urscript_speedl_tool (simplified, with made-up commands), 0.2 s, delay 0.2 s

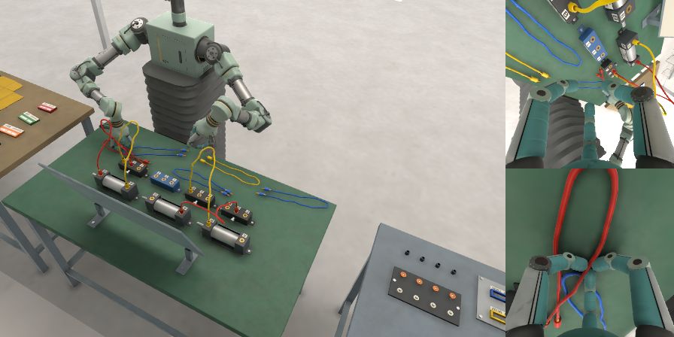R -591 1236 1327, 0 100 0, 68 0 73, 9, tips 0 -12 132, 10 6 132, -11 7 132. L -194 993 1113, -54 84 7, -53 -27 -80, 40, tips 0 29 147, 24 -14 147, -24 -14 146. Base. Camera 1234, 4 71 70, 100 -6 0

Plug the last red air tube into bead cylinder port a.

right: speedl(in_tool([-0.002, -0.001, -0.044, 0.00, 0.00, 0.00]), a=5)
right: rq_move(255)
right: set_thumb([0.000, 0.000, 0.000])
right: set_index([0.000, 0.000, 0.000])
right: set_middle([0.000, 0.000, 0.000])
left: speedl(in_tool([0.000, 0.000, 0.000, 0.00, 0.00, 0.00]), a=5)
left: rq_move(182)
left: set_thumb([0.000, 0.000, 0.000])
left: set_index([0.000, 0.000, 0.000])
left: set_middle([0.000, 0.000, 0.000])
set_base([0.000, 0.000, 0.00])
